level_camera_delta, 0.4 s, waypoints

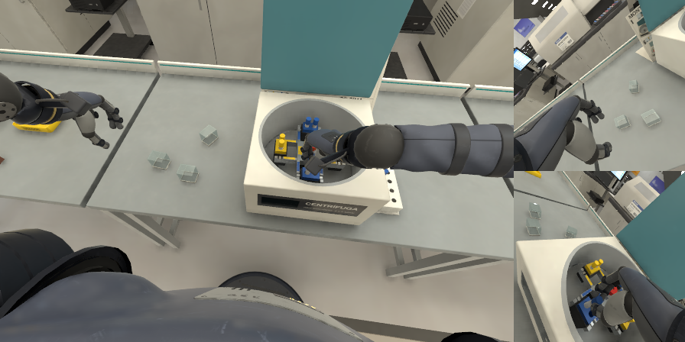R 141 470 315, -1 100 3, -37 -3 93, 8, tips 15 35 123, 23 58 125, 6 59 125, -10 43 56, -22 42 51. L -342 386 341, 0 100 0, -6 0 -100, 44, tips 15 -17 124, 24 -76 126, 7 -76 125, -10 -40 66, -21 -39 59. Base. Camera 665, 0 85 53, 100 0 0

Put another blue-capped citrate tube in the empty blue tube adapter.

R500511500500500500492t501510497i500496498m500494497r500500500l501500499 L500500500500500500499t500500500i500500500m500501500r500500500l501500500
